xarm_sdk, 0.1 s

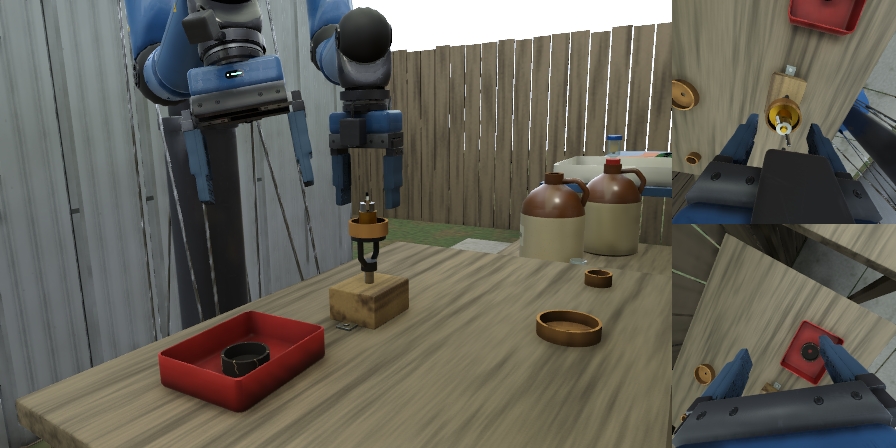R 522 -376 234, 31 -12 -94, -69 -71 -14, 94. L 467 -126 179, 0 0 -100, -99 -16 0, 71. Base. Camera 955 -736 303, -66 73 -20, 75 66 -4
right.set_servo_cartesian([522.0, -376.1, 234.2, -171.6, -17.5, -46.5])
right.set_gripper_position(850)
left.set_servo_cartesian([466.8, -126.0, 178.5, 179.8, 0.2, -80.6])
left.set_gripper_position(638)
base.move(0.0, 0.0, 0.0)

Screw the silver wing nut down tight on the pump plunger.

right.set_servo_cartesian([521.9, -376.1, 234.2, -171.6, -17.5, -46.5])
left.set_servo_cartesian([466.8, -119.5, 207.9, 180.5, -0.6, -80.7])
left.set_gripper_position(850)
